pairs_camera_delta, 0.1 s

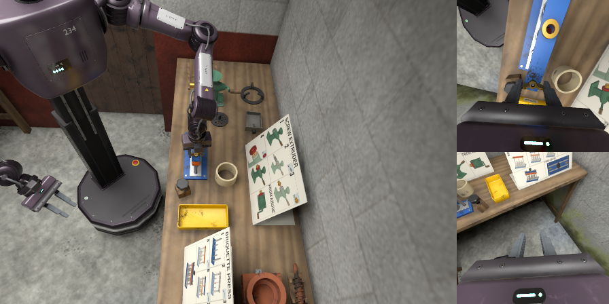R -543 194 932, 57 63 52, -35 76 -54, 31. L -135 8 1151, -12 54 83, 97 -13 22, 43. Base. Camera 1162, 12 -54 -83

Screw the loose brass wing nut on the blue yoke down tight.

R: rotation rx=-0.1 ry=+0.0 rz=+0.0 | L: position x=+0 y=+0 z=+0 rotation rx=-0.6 ry=+3.1 rz=+4.8 grip=-10 | base forward=+0 left=+0 turn_left=+0.0
